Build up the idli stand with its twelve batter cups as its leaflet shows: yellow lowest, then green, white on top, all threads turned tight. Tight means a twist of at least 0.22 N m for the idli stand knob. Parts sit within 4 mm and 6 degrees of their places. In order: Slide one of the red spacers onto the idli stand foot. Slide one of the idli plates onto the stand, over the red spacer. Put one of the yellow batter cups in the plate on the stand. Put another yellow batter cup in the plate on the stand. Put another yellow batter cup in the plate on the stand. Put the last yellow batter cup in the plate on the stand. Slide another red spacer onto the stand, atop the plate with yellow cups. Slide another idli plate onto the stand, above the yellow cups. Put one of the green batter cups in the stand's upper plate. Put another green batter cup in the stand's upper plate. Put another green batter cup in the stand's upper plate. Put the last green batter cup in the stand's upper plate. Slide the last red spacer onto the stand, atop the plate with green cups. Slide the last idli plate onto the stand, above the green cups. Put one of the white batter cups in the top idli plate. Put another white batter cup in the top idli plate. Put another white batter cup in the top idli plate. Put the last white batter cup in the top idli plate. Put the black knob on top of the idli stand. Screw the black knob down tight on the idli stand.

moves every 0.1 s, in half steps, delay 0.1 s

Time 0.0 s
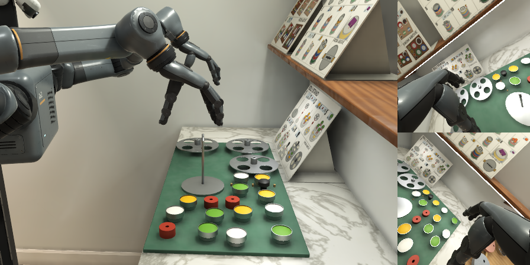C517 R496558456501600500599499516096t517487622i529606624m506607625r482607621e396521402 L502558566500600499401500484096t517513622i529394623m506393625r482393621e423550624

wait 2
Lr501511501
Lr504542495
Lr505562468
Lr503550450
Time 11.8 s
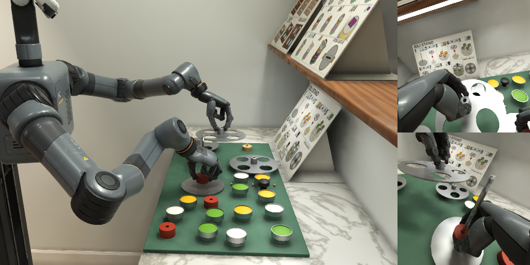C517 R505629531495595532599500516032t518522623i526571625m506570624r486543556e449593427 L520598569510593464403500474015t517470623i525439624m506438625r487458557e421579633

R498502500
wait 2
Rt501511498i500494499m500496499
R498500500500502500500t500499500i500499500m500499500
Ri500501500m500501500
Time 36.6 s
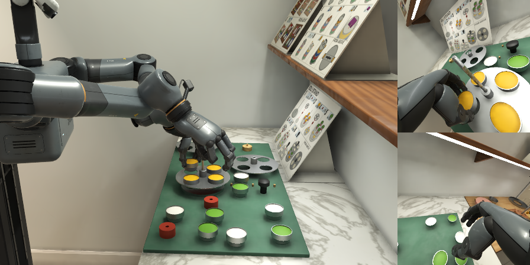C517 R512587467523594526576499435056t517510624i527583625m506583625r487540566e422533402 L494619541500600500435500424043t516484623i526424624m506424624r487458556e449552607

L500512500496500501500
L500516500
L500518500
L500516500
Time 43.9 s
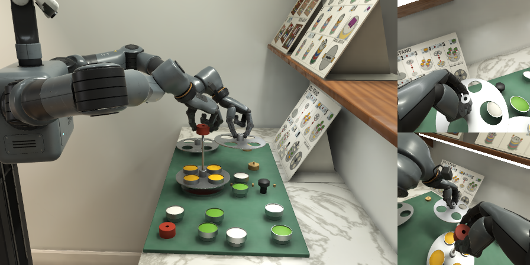C517 R505586532495594535599499516033t516521623i526571624m506572624r486543556e456536424 L536602560503594465400500492014t517470623i525437625m506440624r486458556e435545626

R500518500
R498516500
R498510500
hold
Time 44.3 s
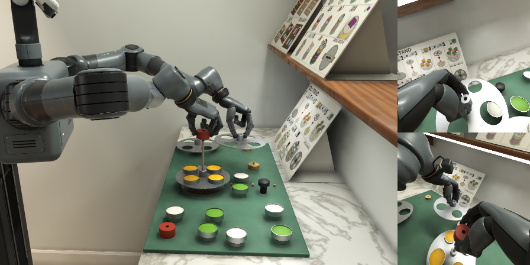C517 R505590532495594535599499516033t516521623i526571624m506572624r486543556e456538424 L536602560503594465400500492014t517470623i525437625m506440624r486458556e435545626

L498498500
hold
R500502500
R500518500
R500538500
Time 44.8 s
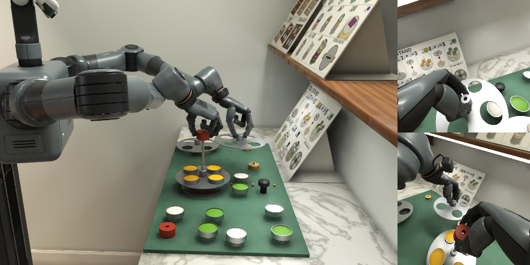C517 R505591532495593535599499516033t516521623i526571624m506572624r486543556e456538424 L536602560503594465400500492014t517470623i525437625m506440624r486458556e435545626

R500554500502500500500
R498562500e506528499
R498566500
R500564500
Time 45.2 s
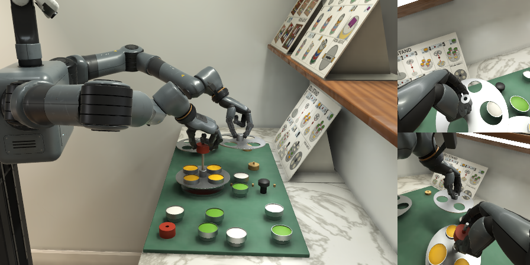C517 R505603532495593536599499516033t516521623i526571624m506572624r486543556e458543424 L536602560503594466400500492014t517470623i525437625m506440624r486458556e435545626

R500558500
R498550500
R498536500
R500520500
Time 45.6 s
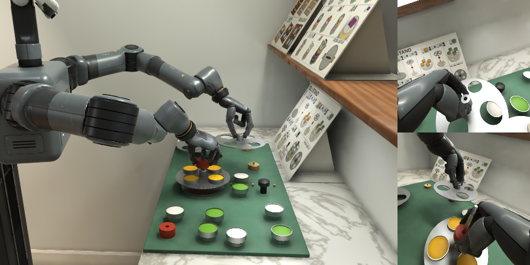C517 R505615532495593535599499516033t516521623i526571624m506572624r486543556e459551425 L536602560503594466400500492014t517470623i525437625m506440624r486458556e435545626

R500508500
hold
hold
hold
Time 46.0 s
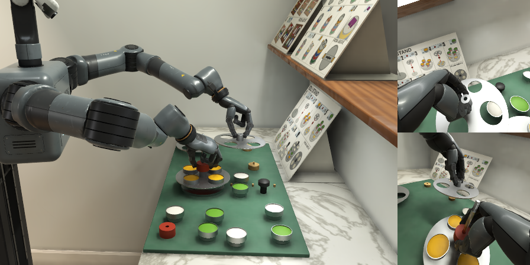C517 R505617532495593536599499516033t516521623i526571624m506571624r486543556e460553425 L536601560503594465400500492014t517470623i525437625m506440624r486458556e435545626

R500500500500498500500t501507499i500496500m500496499
Rt499500500i500499500m500499500
Rt500499500i500501500m500501500
Rt500499500i500502500m500502500 L498494498
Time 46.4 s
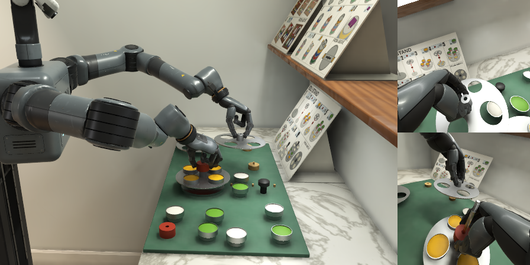C517 R505617532495593536599499517036t516520624i526571625m506572625r486543556e460553425 L536602560503594465400500492014t517470623i525437625m506440624r486458556e435545626

Rt500499500i500503500m500503500 L484470488
R499496496t500498500i500503500m500503500 L468442474502502498500
R499474478498498498500t500492500i501508500m500508500r500499504 L455428464503504495500
R502454455494496499500t500490500i501510500m500510500r500497506e474454471 L446428457
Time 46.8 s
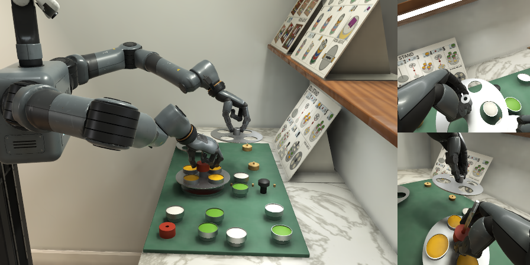C517 R505616531495593535599499517041t516517624i526575625m506576625r486543556e459553425 L532593556504594466400502493014t517470623i525437625m506440624r486458556e433543627

R504464429490492497500r500498507e458450457 L438438448502504498500
R504486411488488498500t500497500r500499506e444462447 L431452443502504498500
R502502403488486498500r500500504e438472448 L427472438502504498500
R504508402486486498500i500501500r500500503 L427488438502504498500
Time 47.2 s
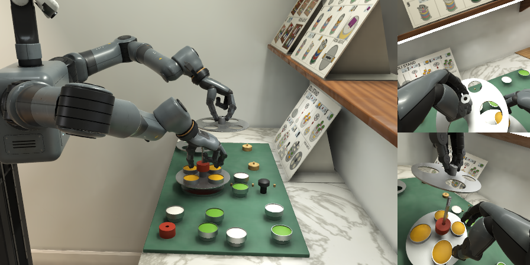C517 R506610514495596528597499523059t516509624i527584625m506585625r487540565e450544416 L518581545506594467400504495014t517470623i525437625m506441624r486458556e430537629

R504512402485486496500 L434504445502504498500
R502514403485486496500 L448512459
R502514403485486496500 L470514476
R505514404485486496500 L489514491
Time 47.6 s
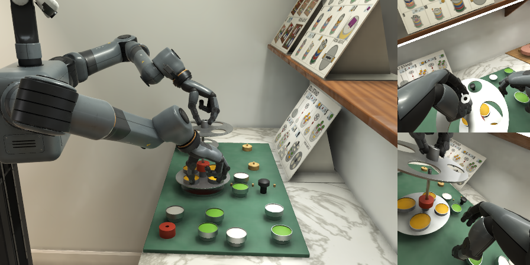C517 R506613492495599517594499534059t516509624i527584625m506585625r487540567e437539406 L505582534507594468400506497014t517470623i525437625m506441624r486458556e430536628

R505516404485486496500 L498508498
R502516403487486494500 Li499512496m500508496r500499500
R503516405487488494500
R502520411487488494500
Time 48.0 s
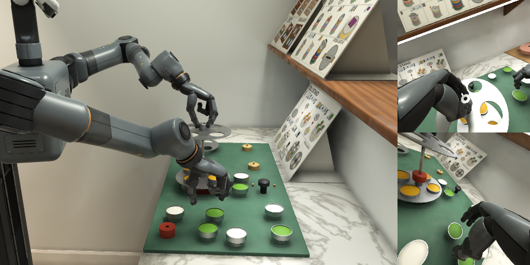C517 R507616471498600506590499544059t516509624i527584625m506585625r487540567e424536401 L504584533506594468400506497014t517470623i525437625m506441624r486457556e430537628

R502530439492490497500
R500534470496496499500
R501524490
R500508498498500500500
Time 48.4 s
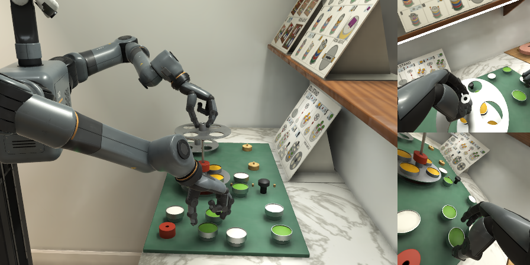C517 R507623459500600501587499548059t516509624i527584625m506585625r487540567e419536400 L504584533506594468400506498014t517470623i525437625m506441624r486457556e430537628

hold
hold
hold
L500500500
L500504500
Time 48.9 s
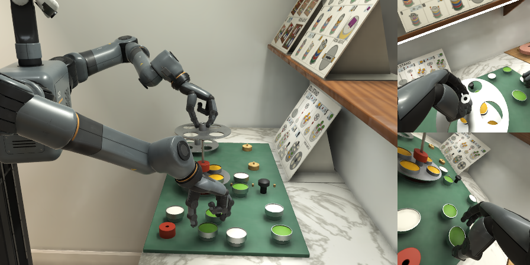C517 R507623459500600500587500549059t516509624i527584625m506585625r487540567e420536400 L504584533506594468400506497014t517470623i525437625m506441624r486457556e430537628

L500508500502502500500
L498512500
L498514500
L500516500
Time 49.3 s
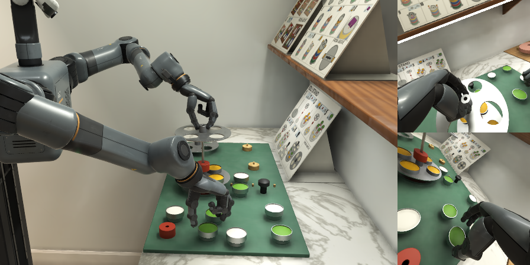C517 R507623459500600500587500549059t516509624i527584625m506585625r487540567e420536400 L504586533506595469400506498014t517470623i525437625m506441624r486457556e431538628

L500518500
L500514500e500500500
Lt501482495m500507497
hold
